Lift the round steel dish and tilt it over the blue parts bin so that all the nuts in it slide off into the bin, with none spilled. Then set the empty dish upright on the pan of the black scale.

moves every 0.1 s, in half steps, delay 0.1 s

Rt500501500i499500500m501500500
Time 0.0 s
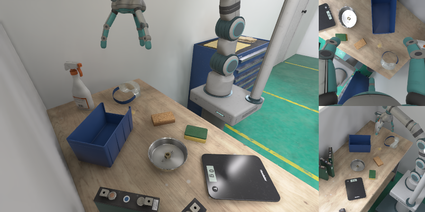C536 R471544415499598479431515571184t500394679i591553679m409553679e571497463

R503504495498500500500t500512500i490494500m510494500
R508512488497498503500
R517526476493498506500t500507500i496498500m504498500
R526538461490498508500t500504501i493496502m507496502
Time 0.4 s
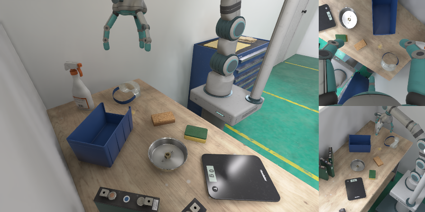C536 R473547412497597476430516570169t500406679i582547679m418547679e574496464

R533550447486496511500t500499500i498499500m502499500
R537560438485494514500t500500499
R542566433487494515500t500501500i499499500m501499500
R544568433489494513500t500512502i485491502m514491502
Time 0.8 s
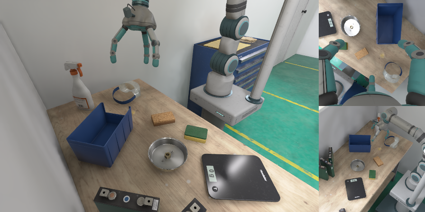C536 R481560399489594466426515566165t500406679i579546680m421546680e584496469

R544568433492494512500t500501500i500500499m500500499
R542568431494496512500t500506501i493496501m507496501
R544566431496496509500t500494498i509505498m491505498
R544568431497494507500
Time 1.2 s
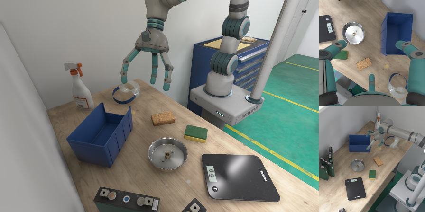C536 R490575383483591462423512563152t500412680i574542681m426542681e588496472

R542568429500494508500
R542568431504494507500
R544566431507494505500
R542568429509494502500
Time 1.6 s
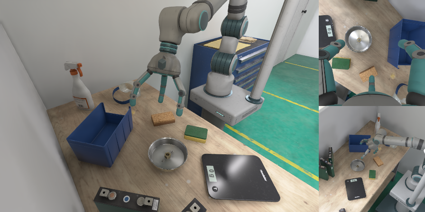C536 R500590368480591465420506560165t500407679i580546679m420546679e585497468

R538562432509494502500
R534554443509496502500
R525540457506496501500
R516528472506496499500
